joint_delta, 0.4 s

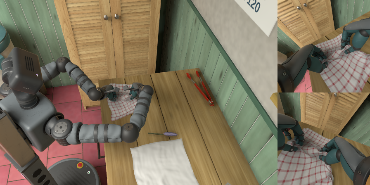R joints 98 59 -102 84 126 -51 -23, 502 -193 868, -14 29 -95, 77 63 8, 1, tips 17 34 125, 23 50 125, 4 52 124, -12 63 121, -28 49 110. L joints 97 -11 -95 91 58 -106 144, 426 -126 872, 25 -20 -95, -77 -64 -6, 12, tips 15 -37 123, 21 -62 125, 4 -65 125, -12 -77 122, -29 -66 111. Torso joints 603. Camera -163 -739 1879, 53 39 -75, 60 -80 0

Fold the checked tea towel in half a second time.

R496498497498500499499499t501523491i496487494m500497499r500499501l500501500 L516499519501510483498550t500529502i500477501m500480500r500491500l501478498
